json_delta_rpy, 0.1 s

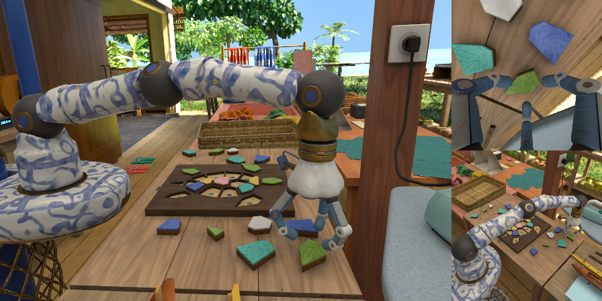R 674 -205 36, -1 -1 -100, 100 4 -1, 52, tips 0 -34 135, 30 17 135, -30 17 135. Base. Camera 578 -705 348, -10 95 -28, 100 9 -4

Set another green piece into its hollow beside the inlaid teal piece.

{"arm": {"position": {"x": 0.1, "y": -0.3, "z": -1.5}}}
